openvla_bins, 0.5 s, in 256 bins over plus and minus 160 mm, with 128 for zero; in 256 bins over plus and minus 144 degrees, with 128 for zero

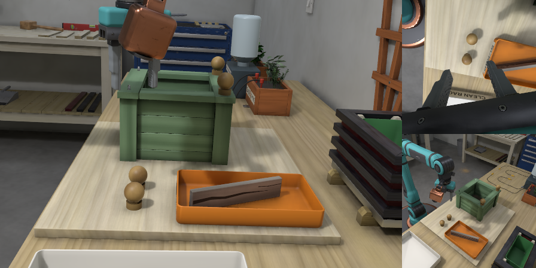R -114 -92 739, -6 94 33, 87 -11 47, 56. Camera 396, 6 -94 -33

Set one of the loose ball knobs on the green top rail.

127 202 131 128 125 127 130
